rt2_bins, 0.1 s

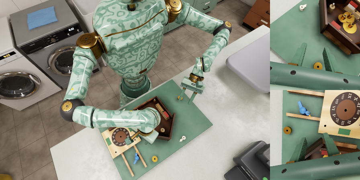R 520 -241 114, 8 -19 -98, -93 -37 -1, 42. L 472 69 96, 32 -56 -76, -86 -50 1, 42. Base. Camera 616 -284 808, -43 19 -88, 52 85 -7

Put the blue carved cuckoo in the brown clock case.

0 137 116 125 117 122 150 158 128 128 128 128 128 128 158 128 128 128
